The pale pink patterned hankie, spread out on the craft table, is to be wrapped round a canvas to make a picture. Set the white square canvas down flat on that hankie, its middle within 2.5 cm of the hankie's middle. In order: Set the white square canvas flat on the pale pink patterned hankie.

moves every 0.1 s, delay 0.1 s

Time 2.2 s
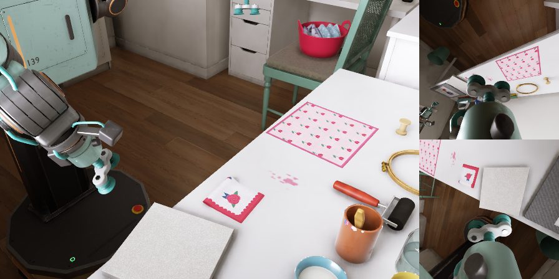C536 R457606367532590528498530405040e372524382 L528586523501590456600503507040e465500534

hold
R501504500499500500500
R503511499498500500500
R505518497494501500500
R507525496489502500500
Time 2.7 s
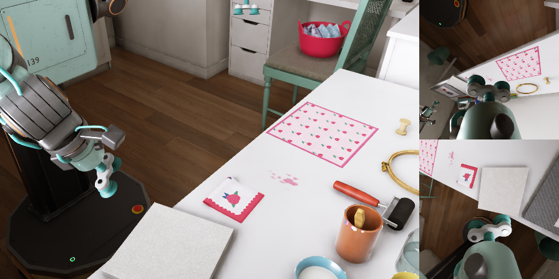C536 R458609367532591526498528404040e374525382 L528586523501590456600503507040e465500534

R508529496485503500500
R508529497482503500500
R507534497483503500500
R507541497486503501500
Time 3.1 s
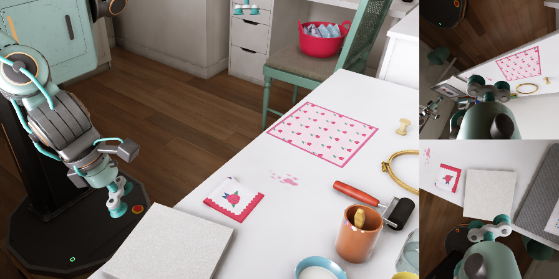C536 R461620365532595507495509401040e381526385 L528586523501590456600503507040e465500534

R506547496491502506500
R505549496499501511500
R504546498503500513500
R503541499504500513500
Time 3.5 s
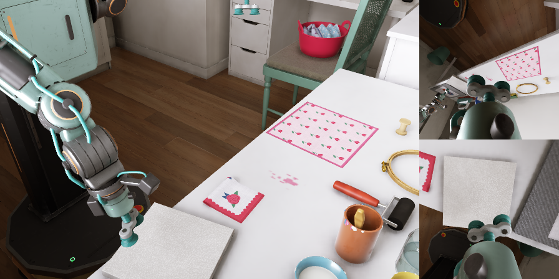C536 R464642364521598496493497400040e395536388 L528586523501590456600503507040e465500534

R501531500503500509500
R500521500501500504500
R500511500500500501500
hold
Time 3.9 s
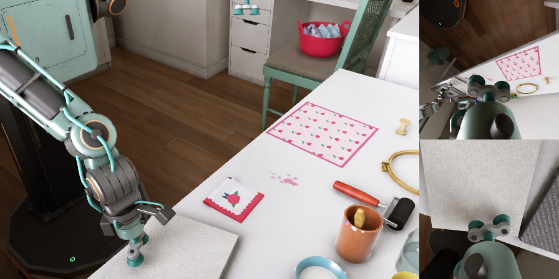C536 R464654364510600499493500400040e404548389 L528586523501590456600503507040e465500534

hold
R500500499
R504499492
R508499485
R509500484
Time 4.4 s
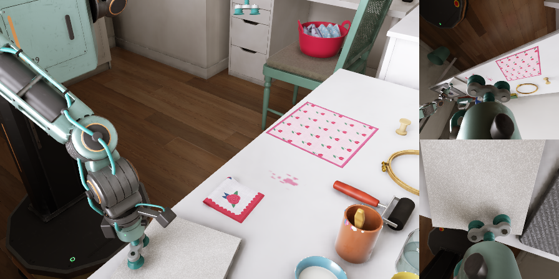C536 R465654362510600499493500400040e405550389 L528586523501590456600503507040e465500534

R508502486
R505501491
R501500497
hold
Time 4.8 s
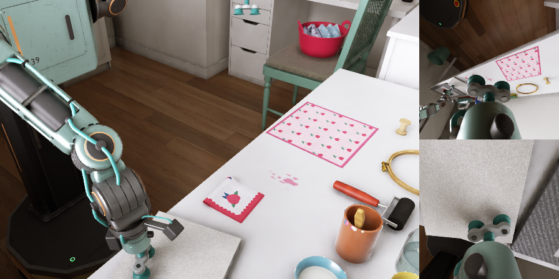C536 R468654357510600500493500400040e406554388 L528586523501590456600503507040e465500534

hold
R500500500500500500460
R500502500
R500505500
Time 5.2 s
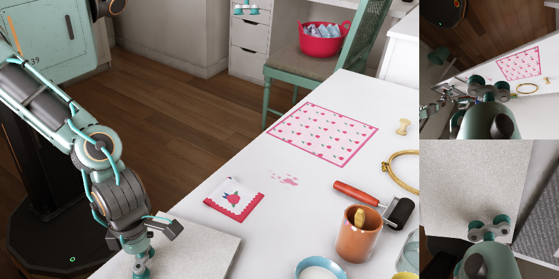C536 R468654357510600499493500400040e406554388 L528586523501590456600503507040e465500534

R500506500
R500505500
R500505500
R500505500
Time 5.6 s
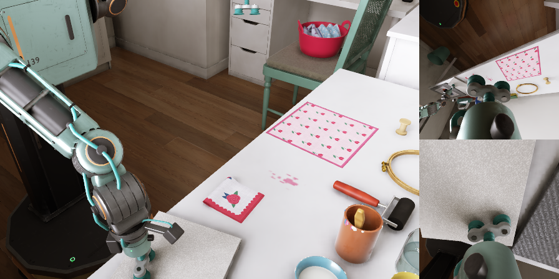C536 R468656357510600499493500400000e407556388 L528586523501590456600503507040e465500534

R500504500
R500504500
R500504500
R499500500
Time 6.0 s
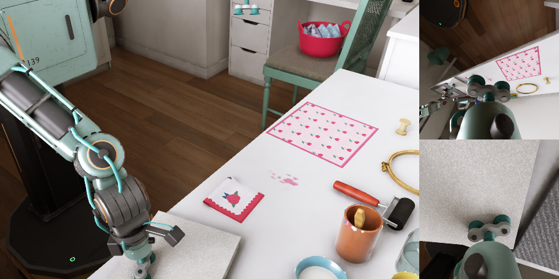C536 R468658357510600499493500400000e407558388 L528586523501590456600503507040e465500534

hold
hold
hold
hold
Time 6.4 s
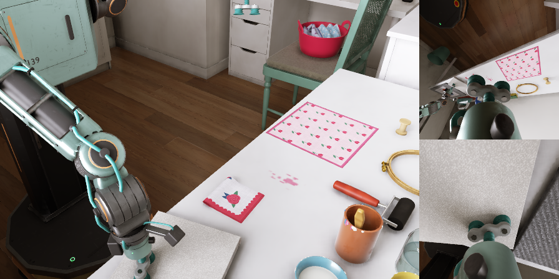C536 R468658357509600498493499400000e408557389 L528586523501590456600503507040e465500534

hold
Le499499504
Le496496514
Le493495522
Le493495525
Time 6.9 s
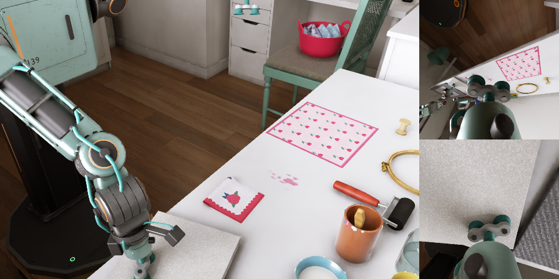C536 R468658357509600498493499400000e408557389 L528586523501590456600503507040e465499537

R500498501501499500500 L499500499e493497521
R500494501501498500500 L498501494500502498500e496498508
R501489503501496499500 L497503488501505496500
R503483507502494499500 L496504480503509493500
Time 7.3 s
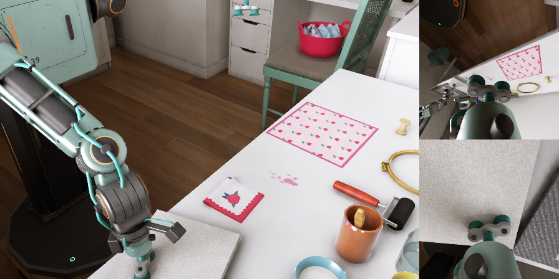C536 R468657357508600498495498400000e408557389 L527587521501590456600501505040e462498545

R505480512502492500500 L494506475505511491500
R507479519502490500500 L494506473506511489500
R509479524502489500500 L494506473507511488500
R511482529502488501500 L494507474508511487500
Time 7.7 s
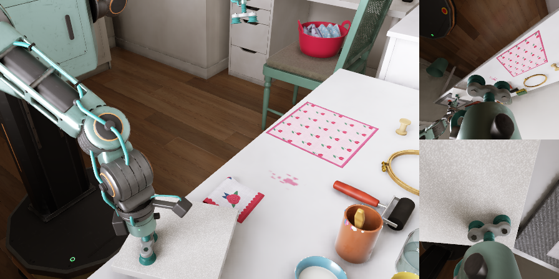C536 R471648364508600499509498400000e408550392 L525589511508592462599487489040e459497533

R513486531502488501500 L494507475508511487500
R514491534502488501500 L494507474508511487500
R513494534502488501500 L494506474507510487500
R513497532503489500500 L494506473507511487500
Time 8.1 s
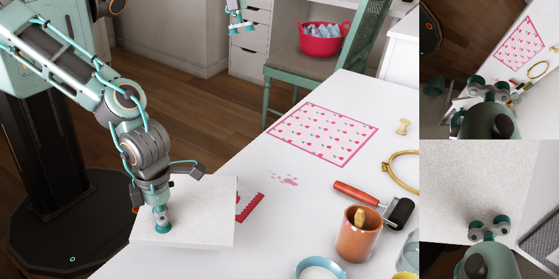C536 R477643377506600500527498404000e411544400 L522592500521593471591471471040e451497517

R511498529503490500500 L494507473507512488500
R510499525503491500500 L494508471507512488500e481508473
R508500520503493500500 L493509470506513489500e485505483
R506500514502495500500 L492509468505514490500e491501493
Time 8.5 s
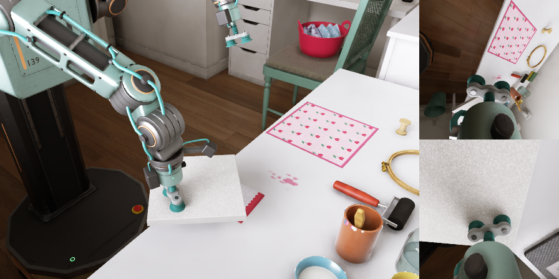C536 R482642389506600502540500409000e415543406 L520596488533591476578459452040e443500503

R504500509502497500500 L492509466504516492500e498499499
R502500505 L492510465503517494500e505500502
L493512464503517495500e510501504
L492512464503517496500e513502504
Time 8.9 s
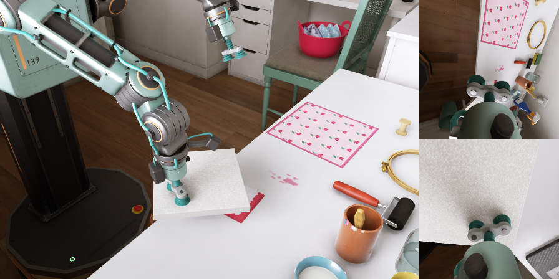C536 R483642393506600503544500410000e417544408 L516600473537589472559455433040e441501502

L492512464503517496500e513504500
L492513465503518496500e513507495
L492514465503518496500e513508493
L492514466504517496500e515510492
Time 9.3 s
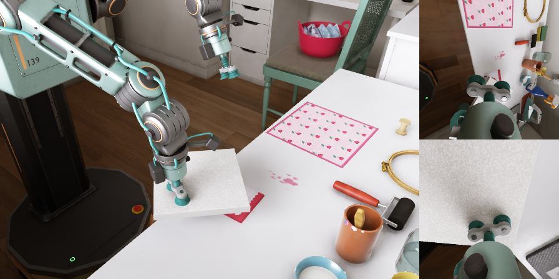C536 R483642393506600503544500410000e416544408 L513606457534588468536456418040e447503501

L493515466505517498500e516511491
L493516468506517500500e513514486
L493516470508516501500e514516486
L493516471509515502500e514517486
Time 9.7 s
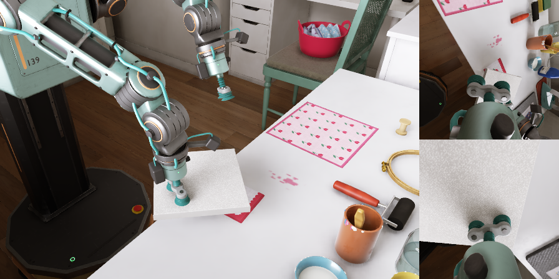C536 R483642393506600503544500410000e417544408 L510613443528590467513463408040e453508497

L494516473510514502500e510519482
L494517476511514502500e509521481
L494518477511514503500e511522482
L495519478512514503500e510525480
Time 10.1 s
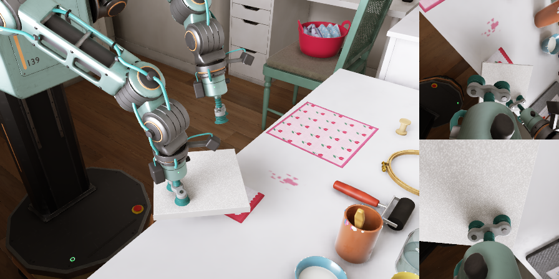C536 R483642392506600503544500410000e417544408 L507620432519596477493478403040e458516489

L496521479512514503500e510527480
L496523480510514503500e509529481
L496525482509514502500e506530481
L496525487507514501500e506528483
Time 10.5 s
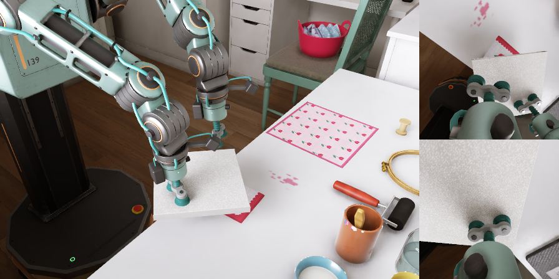C536 R483642392506600503544500410000e417544408 L505629423511599490473494404040e462528481

L497523491505512501500e505523488
L499516495503508500500e503516491
L500510498501505500500
L500504499
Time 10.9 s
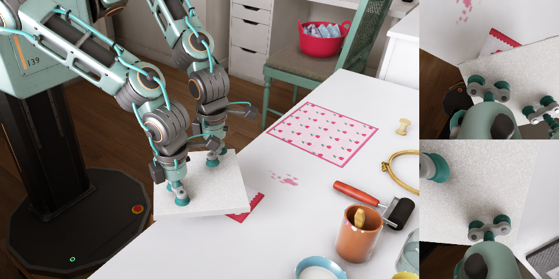C536 R483642392506600503544500410000e416544408 L504638419509600496458500409040e464538475

hold
hold
L500500500500500500460
L500501500
L500504500
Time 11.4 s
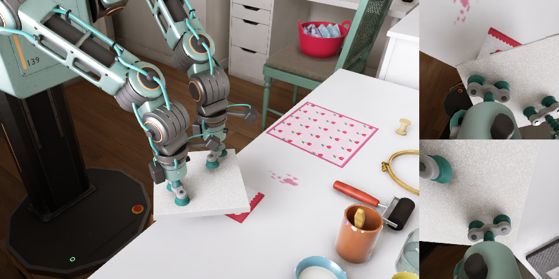C536 R483642392506600503544500410000e417544408 L504639419508600496457500410040e464539475

L500505500
L500506500
L500505500
L500504500
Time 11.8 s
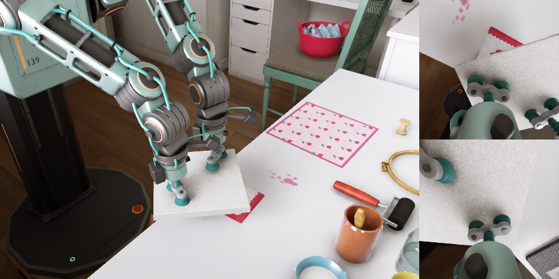C536 R483642392506600503544500410000e417544408 L504641419508600496457500410000e465540474

L500500500
hold
hold
hold
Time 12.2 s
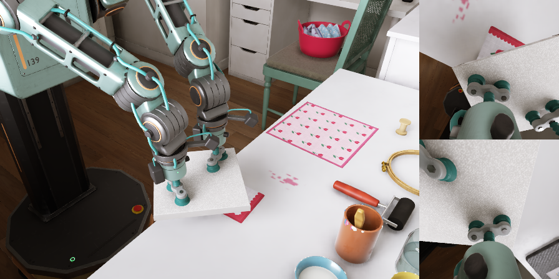C536 R483642393507600503544499410000e416543408 L504641419508600497457501410000e465541474

hold
hold
R500499500500500501530
hold
hold
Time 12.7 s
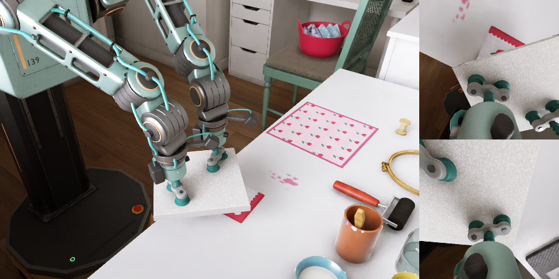C536 R483642392507600502544499410000e416543408 L504641419508600497457500410000e465541474

hold
hold
R499496500
R499488500499500499500
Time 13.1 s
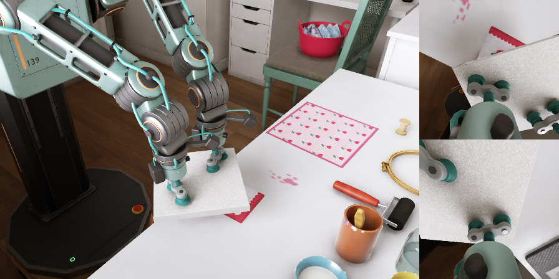C536 R483642392506600503544500410040e416543408 L504641419509600498457502410000e464541473

R495478498497501496500 L503498504
R489469496495501492500 L508498509497498500500
R483468495493500489500 L518495517495496499500
R481471494491500488500 L527492527493494498500
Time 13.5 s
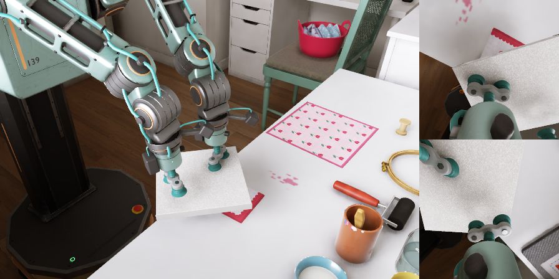C536 R481634391513599498543493410040e411534408 L506641421510599498458502409000e465540474

R480476493491501488500 L534488534489492497500
R478479492491501487500 L536486536486492495500
R474479490491501488500 L536484536485492492500
R471479488492501489500 L536483535486492490500
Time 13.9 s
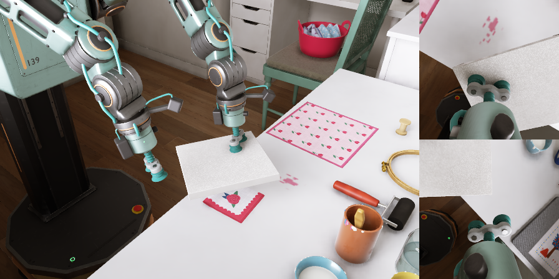C536 R473624389528595487540476412040e398520407 L518637432515598489467494406000e472532485

R474483490495500492500 L535483535487492490500
R481489492497500496500 L536484536488492489500
R491494495 L537487537490492491500
L538490537492492493500
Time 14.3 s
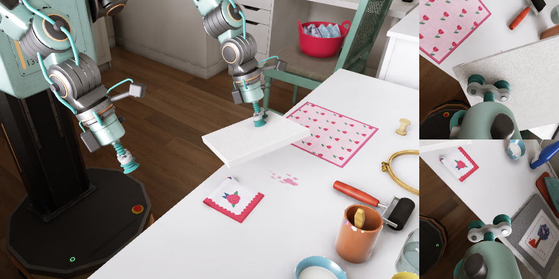C536 R461615384542588476535460415040e387511406 L535630449534590474478480404000e477524497

R500500500 L539494538495491496500
L539496538497491498500
L538500537500492502500
L537505537502492506500
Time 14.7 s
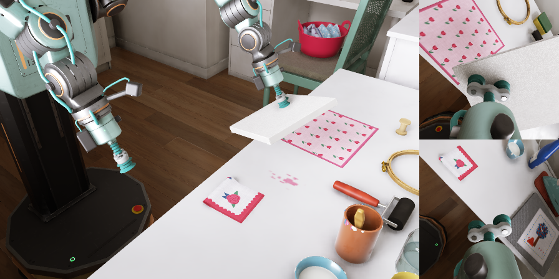C536 R460615384542588476535460415040e386511406 L550627463543586474488476404000e483524507

L537509537503491509500
L536512536504491512500
L534516534505492514500
L532519532504492514500
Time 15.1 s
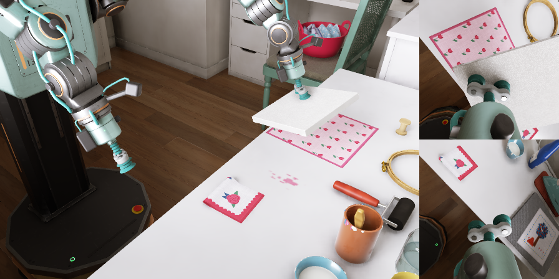C536 R460615384542588476535460415040e386511406 L568630481534593487506484401000e493532512

L530524529503492514500
L528531528503492514500
L523536523501492511500
L516536516500493507500
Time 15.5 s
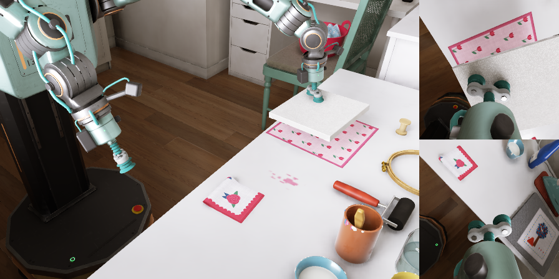C536 R460615384542588476535460415040e386511406 L581641494513599500520497402000e504555516

L509529508499494503500
L504519503498496500500
L502509500
L501503500
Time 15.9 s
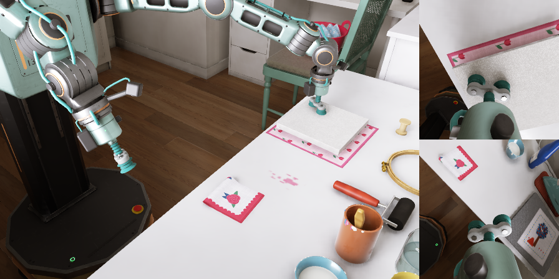C536 R461615384542588476535460415040e386511406 L585653498505600503529502404000e508575518

L501500500497500498500
hold
hold
hold
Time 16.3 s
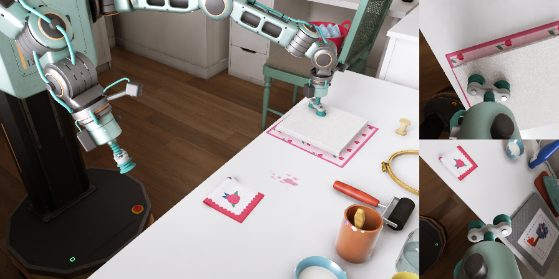C536 R460615384542588476535460415040e386511406 L585654498506600502529501404000e508575518

L501500500497500499500
hold
L501502500
L501504500
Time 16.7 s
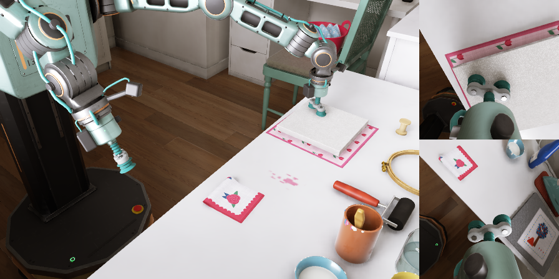C536 R460615383542588476535460415040e386511406 L585654498506600502529500404000e508575518

L501506500
L501505500
L501504500
L501504500
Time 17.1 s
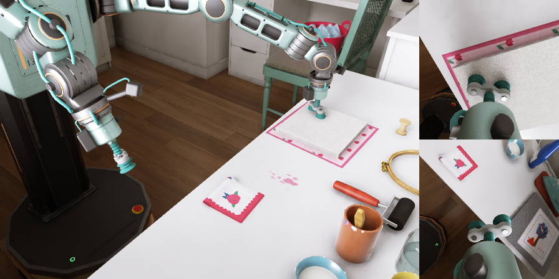C536 R461615383542588476535460415040e386511406 L585657498506600502529500404000e508577518

L501504500
L501505500498500498500
L501500500498500499500
L501500500498500499500
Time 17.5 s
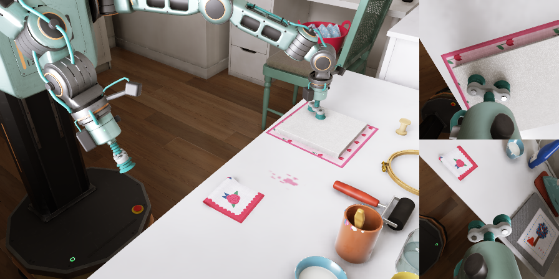C536 R460615384542588476535460415040e386511406 L585657498506600501529500404000e508578518

hold
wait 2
L501500500
L502500500498500498500
L502501500
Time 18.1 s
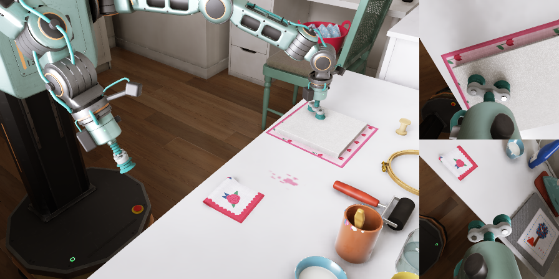C536 R460615383542588476535460415040e386511406 L585657498506600501529500404000e508577518

hold
hold
hold
hold
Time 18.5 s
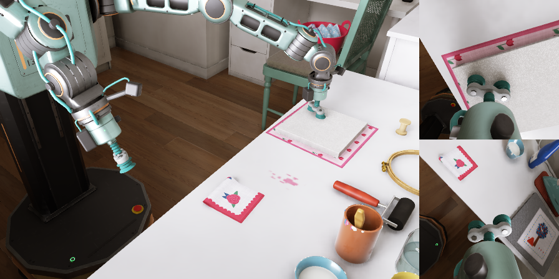C536 R460615384542588476535460415040e386511406 L585657498506600502529500404000e508577518

L501501500500500500530
hold
hold
hold
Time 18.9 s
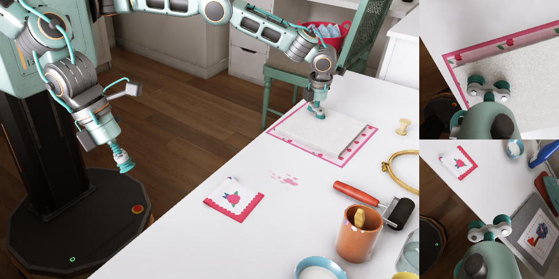C536 R460615384542588476535460415040e386511406 L585657498506600504529502404000e508579518

hold
hold
L500499500
L500494500499500499500
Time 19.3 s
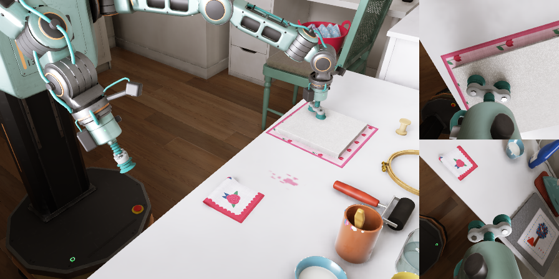C536 R460615384542588476535460415040e386511406 L585658498506600502529500404040e508578518

L499486500499500498500
L496475501498500494500
L492467501497501489500
L489465503496501486500
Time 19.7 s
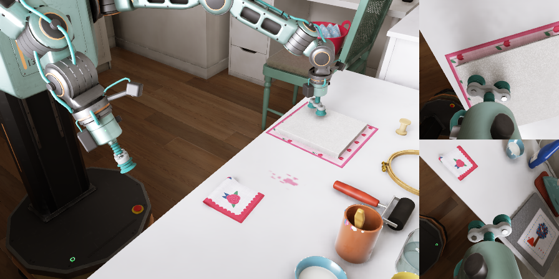C536 R461615384541588476535460415040e386511406 L585652498511599500529497404040e507568518

L487469503495500485500
L485474504495500485500
L484476505495501485500
L480474505495501486500
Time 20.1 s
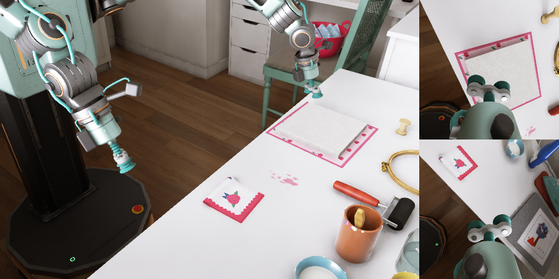C536 R460615384542588476535460415040e386511406 L580640499530595493527485405040e501542522

L476474506496500487500
L479479506497500491500
L485486504498500496500
L492494502
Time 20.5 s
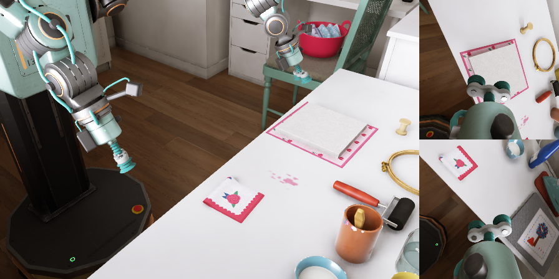C536 R460615384542588476535460415040e386511406 L570628502550586486522472406040e494526528

hold
L500500500
hold
hold
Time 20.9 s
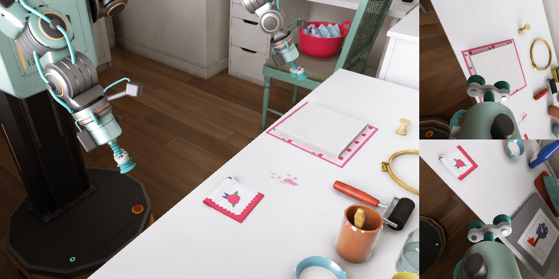C536 R461615384541588476535460415040e386511406 L569626503550585486522472407040e492524529

hold
hold
hold
hold
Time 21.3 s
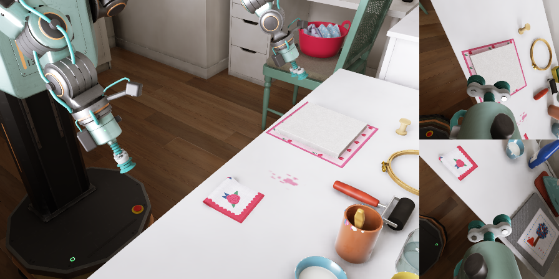C536 R461615384542588476535460415040e386511406 L569626503550585486522472407040e492524529

hold
hold
hold
hold
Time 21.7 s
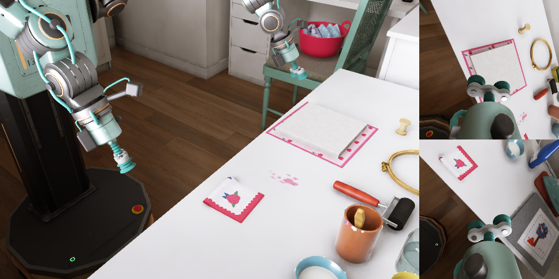C536 R461615384542588476535460415040e386511406 L569626503550585486522472407040e492524529

done
